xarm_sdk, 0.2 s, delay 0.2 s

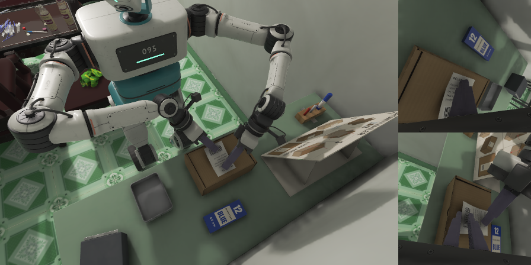R 461 80 117, 39 49 -78, 90 -4 42, 16. L 543 87 106, 12 -54 -83, 53 -67 52, 0. Base. Camera 720 -167 792, -43 29 -86, 50 87 5
right.set_servo_cartesian([461.1, 79.6, 117.4, 151.5, -27.0, 101.3])
right.set_gripper_position(107)
left.set_servo_cartesian([542.9, 86.6, 105.8, 148.2, 11.8, 30.9])
left.set_gripper_position(0)
base.move(0.0, 0.0, 0.0)

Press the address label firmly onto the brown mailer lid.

right.set_servo_cartesian([461.0, 79.9, 117.2, 151.4, -27.0, 101.4])
left.set_servo_cartesian([542.2, 85.6, 94.9, 148.1, 11.8, 30.9])
left.set_gripper_position(2)
base.move(0.1, 0.0, 0.0)
